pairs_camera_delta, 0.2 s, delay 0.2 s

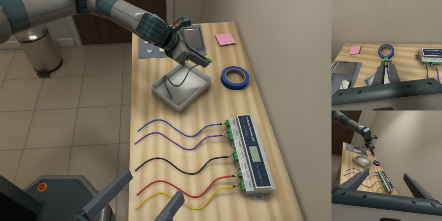R -31 153 509, 59 -53 61, 77 14 -63, 128. L 136 -176 930, 69 24 68, 28 78 -56, 14. Camera 811, -1 -58 -82

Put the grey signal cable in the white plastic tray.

R: position x=+0 y=+0 z=+0 rotation rx=+0.1 ry=+0.1 rz=+0.0 | L: position x=-15 y=+29 z=+62 rotation rx=+0.0 ry=+0.1 rz=+0.0 grip=-14
